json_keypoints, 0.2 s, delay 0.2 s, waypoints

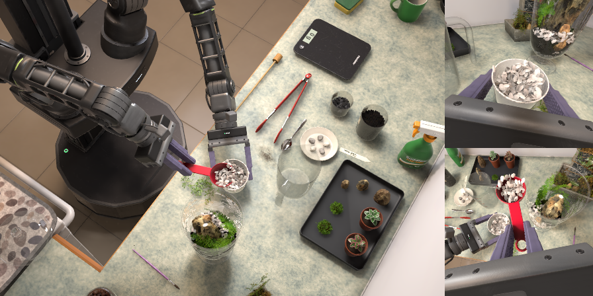R 605 -214 1210, 56 17 -81, 33 -94 3, 21. L 666 -101 981, 62 -68 -40, -76 -65 -6, 87. Camera 959 -575 2375, -24 35 -91, 83 56 -1
{"right": {"points": [537.1, -234.6, 1307.2, 597.8, -195.1, 1209.3, 611.2, -233.8, 1210.6]}, "left": {"points": [592.1, -20.0, 1029.4, 625.8, -136.0, 977.8, 706.5, -66.5, 984.7]}}

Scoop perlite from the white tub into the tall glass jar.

{"right": {"points": [556.7, -275.9, 1313.1, 621.3, -246.9, 1215.7, 627.7, -265.8, 1216.4]}, "left": {"points": [635.0, -33.6, 1006.7, 678.7, -145.3, 957.7, 747.8, -75.9, 959.1]}}
